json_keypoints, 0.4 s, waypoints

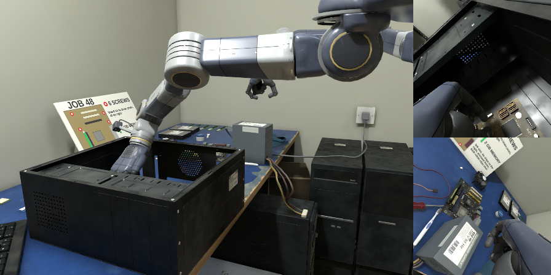R 632 -135 254, -1 -31 -95, 90 41 -14, 26, tips 16 18 107, 17 75 107, 6 44 74, -10 40 66, -22 39 60. L 532 480 54, 0 0 -100, 48 -88 0, 1, tips 15 -35 124, 16 -58 125, 6 -44 74, -10 -41 66, -22 -39 60. Base. Camera -265 775 411, 79 -56 -24, -58 -81 -2
{"right": {"points": [633.4, -98.5, 367.7, 611.5, -144.9, 256.9, 653.0, -126.0, 250.3], "thumb": [16.1, 18.1, 106.5], "index": [16.6, 74.9, 107.5], "middle": [6.1, 43.5, 74.2], "ring": [-9.6, 40.3, 65.9], "little": [-21.7, 39.3, 59.5]}, "left": {"points": [531.7, 480.0, 174.1, 537.3, 470.5, 54.1, 527.1, 489.0, 54.0], "thumb": [14.7, -34.9, 124.1], "index": [15.8, -58.3, 125.3], "middle": [6.4, -43.8, 74.3], "ring": [-9.7, -40.6, 66.3], "little": [-21.7, -39.5, 59.6]}, "base": [0.0, 0.0, 0.000]}

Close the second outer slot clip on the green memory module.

{"right": {"points": [633.3, -98.5, 367.6, 611.2, -145.0, 256.8, 653.0, -126.0, 250.2], "thumb": [16.2, 17.6, 106.9], "index": [16.7, 75.0, 107.4], "middle": [6.1, 43.6, 73.7], "ring": [-9.6, 40.4, 65.4], "little": [-21.6, 39.4, 59.5]}, "left": {"points": [529.7, 479.0, 157.0, 535.1, 470.0, 37.1, 525.4, 487.6, 37.0], "thumb": [15.9, -39.9, 122.9], "index": [17.1, -52.0, 124.2], "middle": [5.4, -43.7, 74.3], "ring": [-9.7, -39.7, 66.2], "little": [-20.6, -39.5, 59.6]}}
